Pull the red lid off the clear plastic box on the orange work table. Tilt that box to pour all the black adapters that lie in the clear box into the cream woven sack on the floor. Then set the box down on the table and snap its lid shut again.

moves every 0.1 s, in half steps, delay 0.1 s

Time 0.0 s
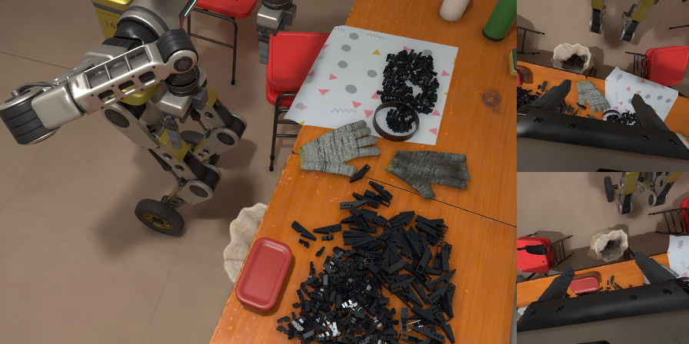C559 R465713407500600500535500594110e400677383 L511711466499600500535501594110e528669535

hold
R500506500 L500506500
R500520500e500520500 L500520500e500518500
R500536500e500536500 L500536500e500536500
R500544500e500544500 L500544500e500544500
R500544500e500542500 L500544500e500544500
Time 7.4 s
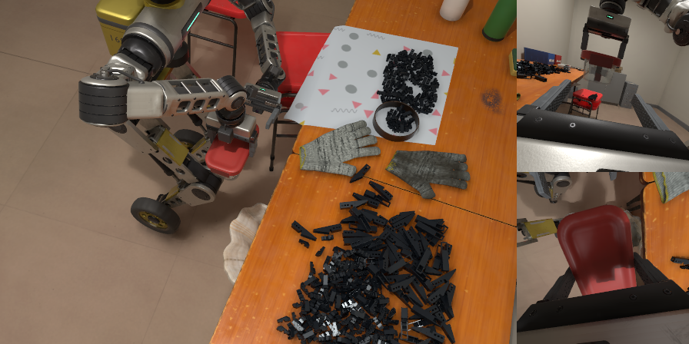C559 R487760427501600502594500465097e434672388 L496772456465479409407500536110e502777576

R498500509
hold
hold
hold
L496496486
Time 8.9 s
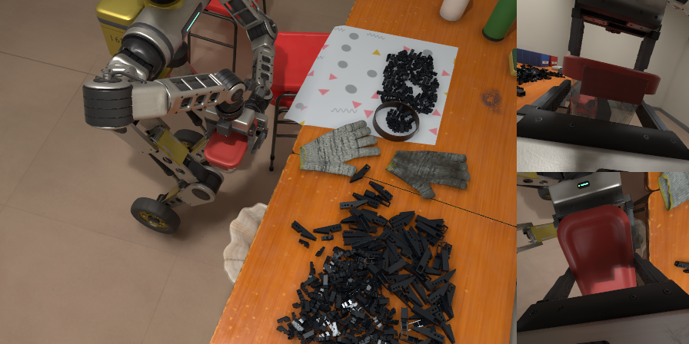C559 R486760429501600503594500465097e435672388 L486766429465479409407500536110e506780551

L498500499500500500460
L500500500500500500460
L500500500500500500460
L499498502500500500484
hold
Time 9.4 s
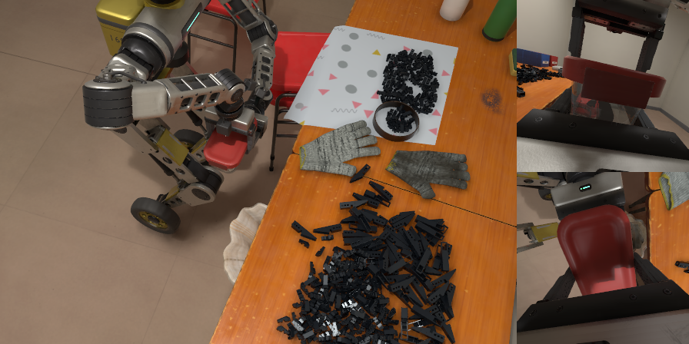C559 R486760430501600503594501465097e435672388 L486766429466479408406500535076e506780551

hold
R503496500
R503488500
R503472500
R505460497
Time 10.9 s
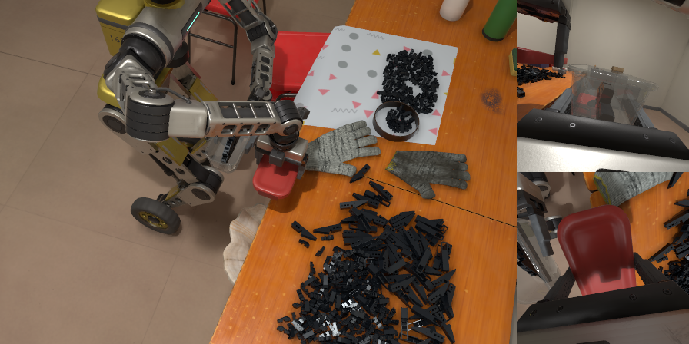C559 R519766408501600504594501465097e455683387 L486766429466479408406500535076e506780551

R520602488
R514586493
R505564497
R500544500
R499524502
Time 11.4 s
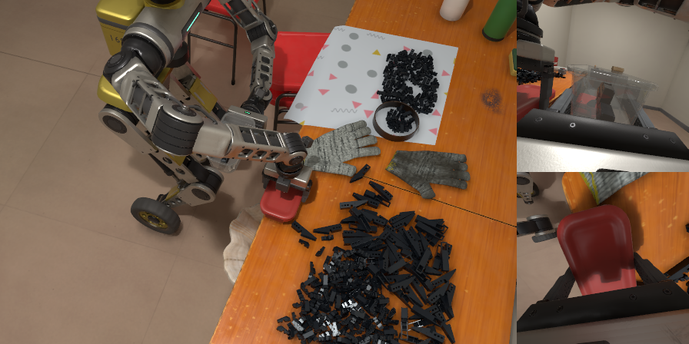C559 R522787406501600503594500465097e464692388 L486766429466479408406500535076e506780551

R500512500
R500504500
R500502500500500500513
hold
hold
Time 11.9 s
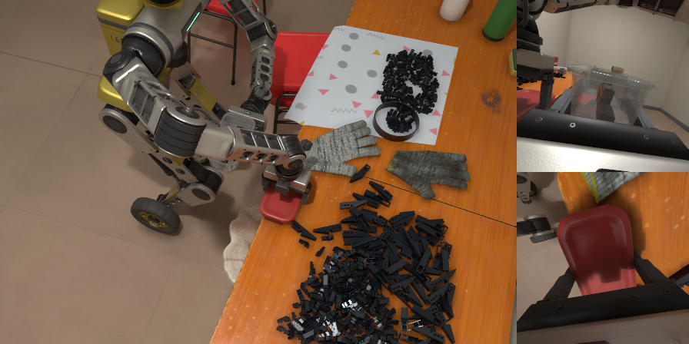C559 R522789406501600503594500465110e464693388 L486766429466479408406500535076e506780551

hold
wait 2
R497480500
R496456502501500498500
R491422505505500497500e457474486
R484396510511500496500 Le507496501
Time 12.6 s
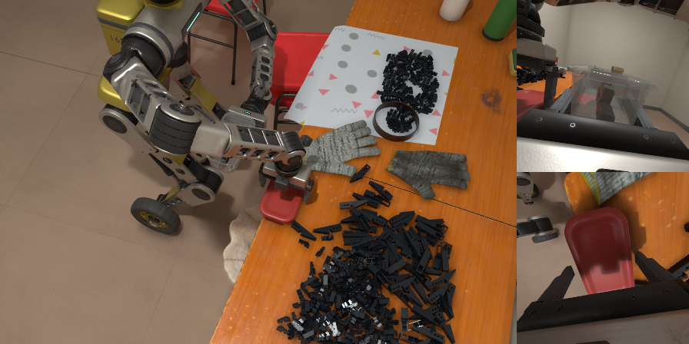C559 R521779406502600505594499465110e459689386 L486766429466479408406500535076e506780551

R476382514517500496500
R469382519519500495500
R461394522525500492500
R449410528532500490500
R428440540543500486500
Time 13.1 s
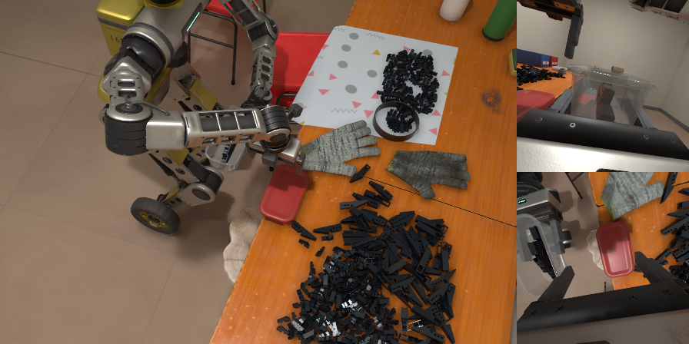C559 R512750412510596525593499465110e437685380 L486766429466479408406500535076e507780551

R411466548554500482500
R403480552559500479500
R407484550558500480500
R426486543547498484500
R449490530533498491500
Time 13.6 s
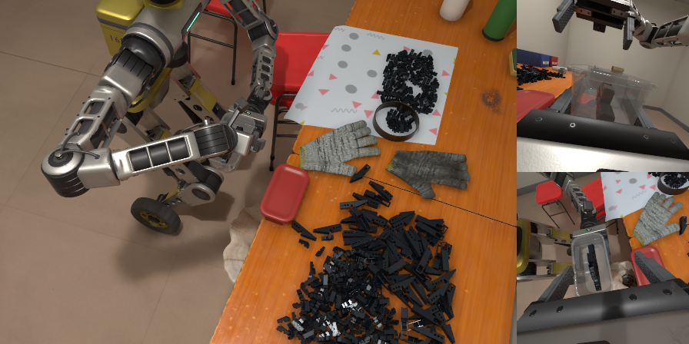C559 R489743424526570566593499464110e404716375 L486766429466479408406500535076e507780551

R473496517518500497500
R491500505
hold
hold
R495514496
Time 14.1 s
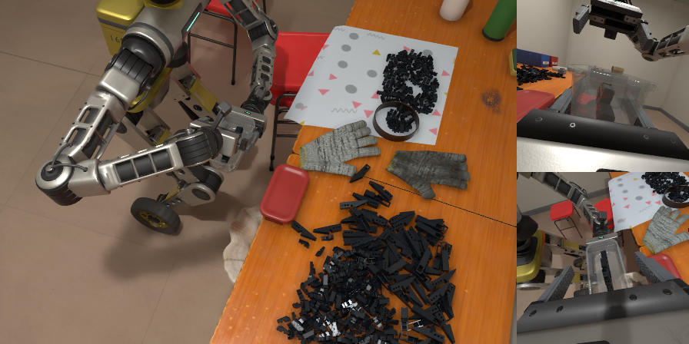C559 R485743426527565571593500464110e401723376 L486766429466479408406500535076e507780551

R492528494
R489544491e482522509
R488556493
R491554495
R495544496
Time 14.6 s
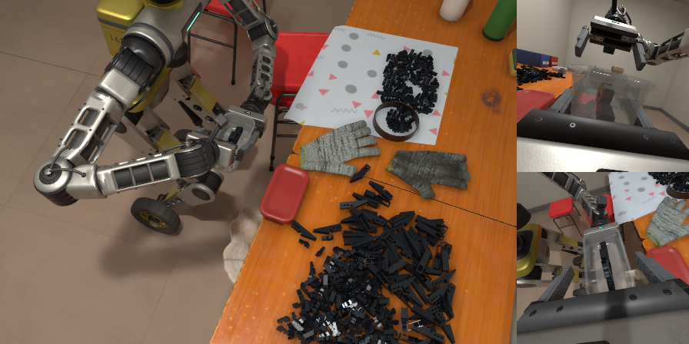C559 R483754425527564572593500464110e397729379 L486766429466479408406500535076e506780551

R500528497
R500516500
hold
R500502500500500500462
hold
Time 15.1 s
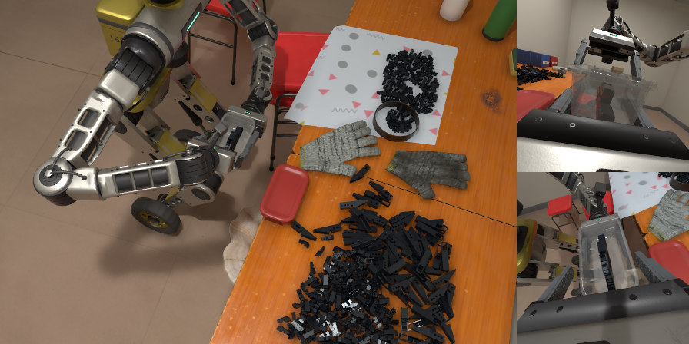C559 R482758425527564572593500464105e396730379 L486766429466479408406500535076e506780551

hold
hold
hold
hold
L506500499500498500534
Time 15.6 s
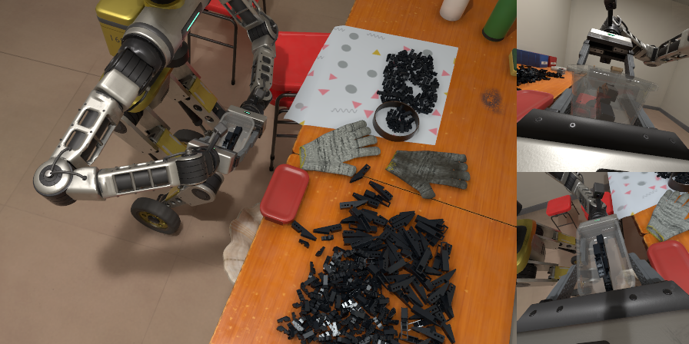C559 R483758424528564571593500464090e396730379 L485766429465479409407500536076e507780551

hold
hold
hold
L504504511
L512508533
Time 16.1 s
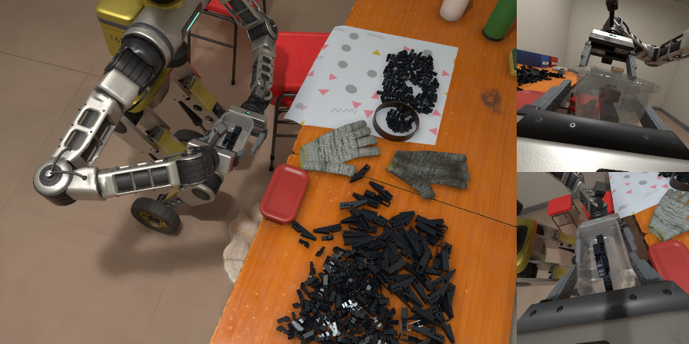C559 R482759425527564572593500464090e396730379 L486766430465479409406500535110e506780552

L523514563
L536522595
L544518614
L548504618
L552486616499500502500
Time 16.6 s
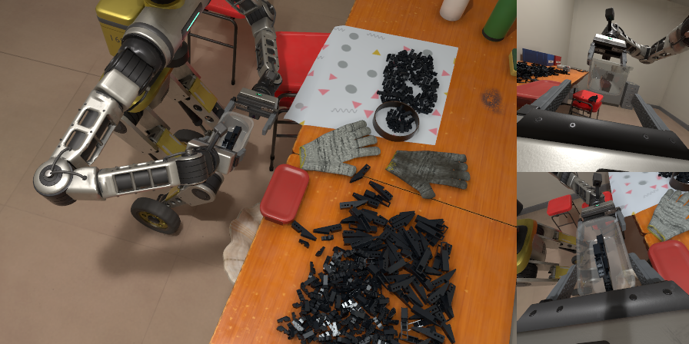C559 R482759424527564572593500464090e396730379 L496770455466479408406501535110e503776576

L558470612e499444595
L560460612
L562456611
L560456609
L560456609
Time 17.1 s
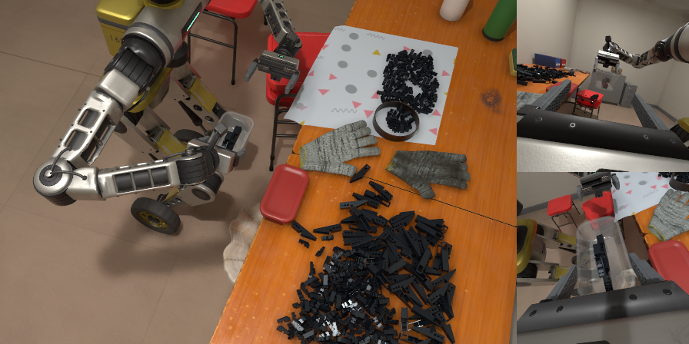C559 R482759425527564572593500464090e396730379 L512760485466479408406500535110e502759600

L552462595
L539470569
L524482540
L512492517
hold
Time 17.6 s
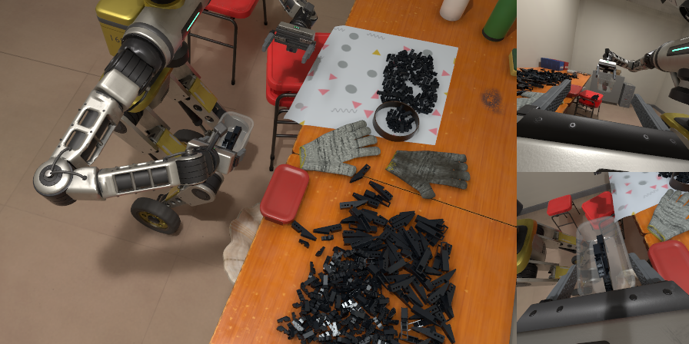C559 R482759425527564571593500464090e396730379 L521754501466479408406500535110e500748609

hold
hold
R501522498498508499500
R503548497497520497500
R505584494495534496500e451546535
R506612492492546494500e441544547
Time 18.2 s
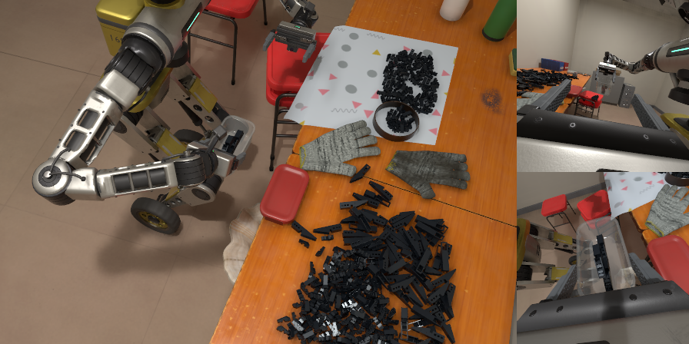C559 R483766424535565567589498455090e390736383 L521753501466479409406500535110e500749609

R506626489491550492500
R506626487491552492500
R506628484489552494500
R502626478488552493500e467558559
R498620465481548492500e465586590
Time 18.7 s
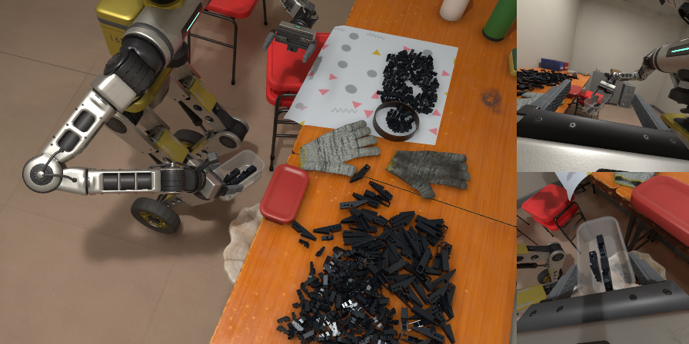C559 R485800420564567537559488420090e378748397 L521753501466479409406500535110e500749609

R495616449474544491500
R494614438468542495500
R495608434465536495500
R509588435461520494500
R529568436455504494500e548562561
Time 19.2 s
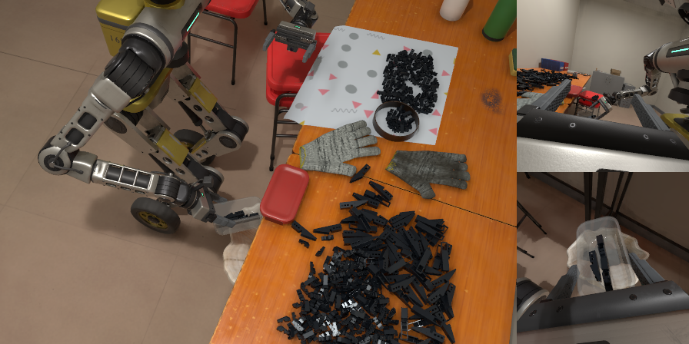C559 R484830405575565492525461411090e377771426 L521753501466479409406500535110e500749609

R551548435451488493500e561554527
R561536439451478493500e564540485
R563532443450474495500e561526457
R558528449451474496500e559514447
R545520464454476499500
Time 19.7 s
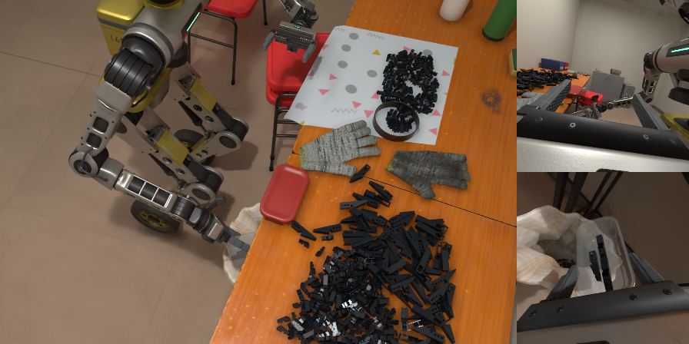C559 R498842389582553477532425442090e394781422 L521753501466479409406500535110e500749609

R531514481457478501500
R523510498459478502500
R519508502462480502500
R516508506463480503500
R515508507463482503500e518504494
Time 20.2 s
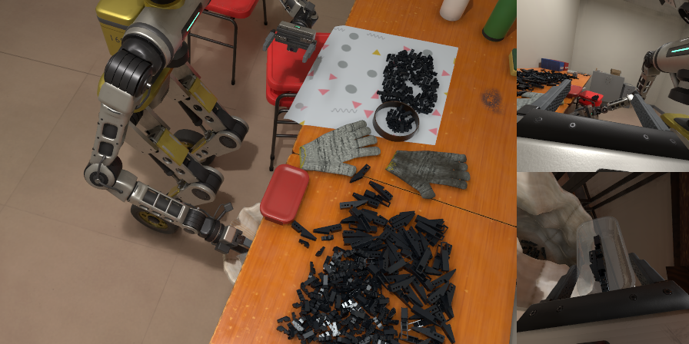C559 R506846386586545475542411482090e401783419 L521753501466479408406500535110e500749609

R511508509465484502500e514502496
R508506509466484500500e511504499
R504506514467486499500e507504501
R504504514468488497500
R504504514470488499500
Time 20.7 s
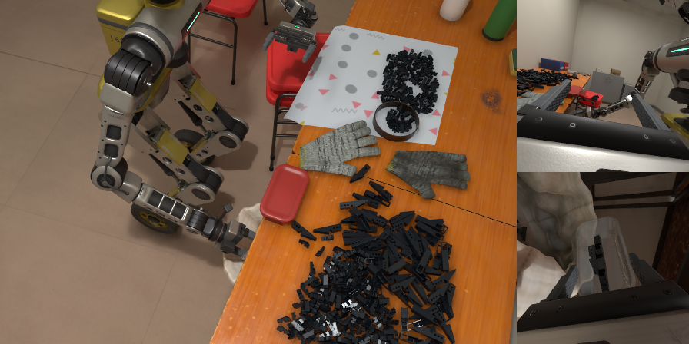C559 R508848389589538474543411518090e404784418 L521753501466479409406500535110e500749609

R503504513473490498500
R500504513476492498500e507502501
R500504513477492497500e508500496
R498504512480494496500e508502496
R498506512480494496500
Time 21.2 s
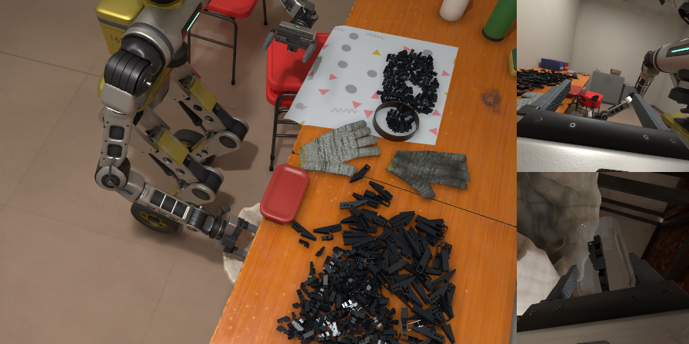C559 R509849392592530474539418542090e406784419 L521753501466479409406500535110e500749609

R498504509480494496500
R498502512481496495500
R495500512482496493500
R495500512484496492500
R495500512484496492500
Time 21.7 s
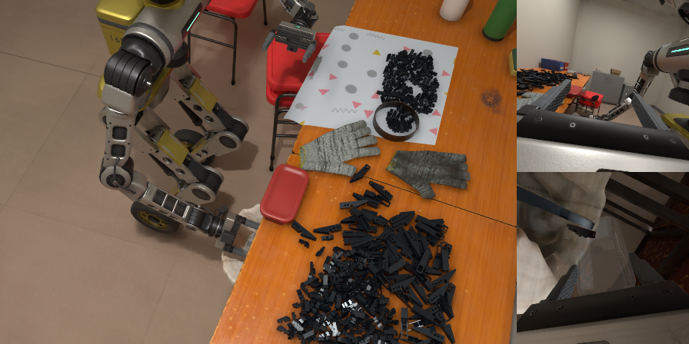C559 R508850395594521473533425558090e408786421 L521753501466479409406500535110e500749609

R495500512484498492500e513504503
R494494511482498490500e510502503
R492488509479498491500e505504507
R491480514479498488500
R491472514479500485500
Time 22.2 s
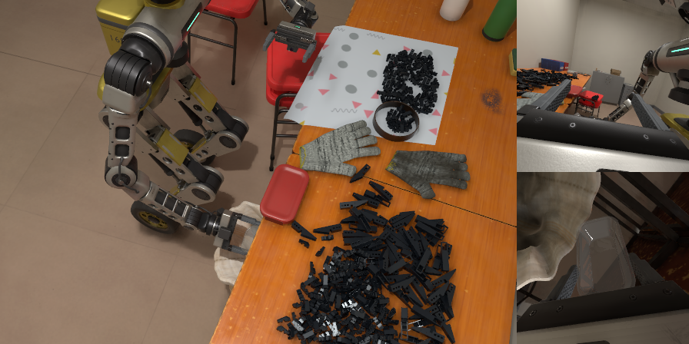C559 R506848398596508473526435571090e410787422 L521753501466479409406500535110e500749609

R490466515477500484500
R490464515476500485500
R494470511480500486500
R496480507488500490500
R497490503494500495500
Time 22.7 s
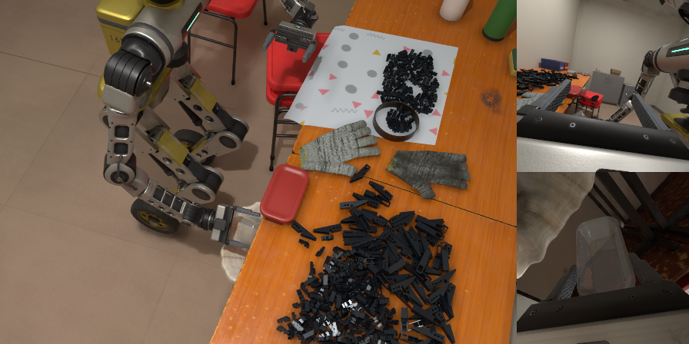C559 R504840402596491473518447583090e409787425 L521753501466479409406500535110e500749609

R499496502
hold
hold
hold
hold
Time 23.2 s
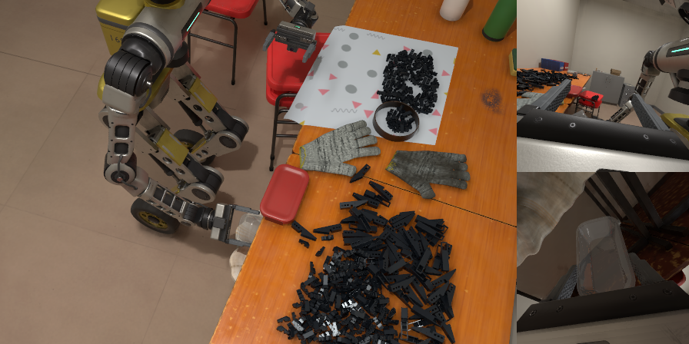C559 R504839402596489473517448584090e409787425 L521753501466479409406500535110e500749609

hold
hold
hold
hold
hold
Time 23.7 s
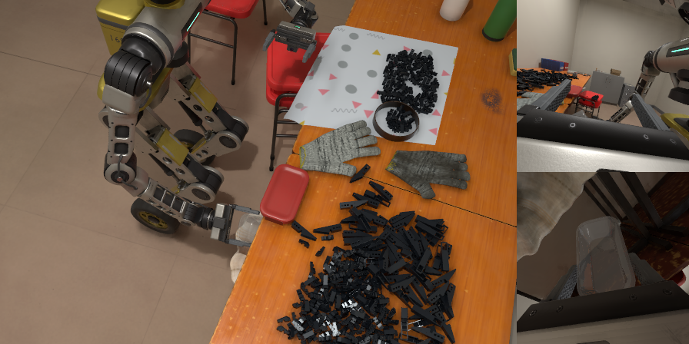C559 R504839402596489473517448584090e409787425 L521753501466479409406500535110e500749609

hold
hold
hold
hold
hold
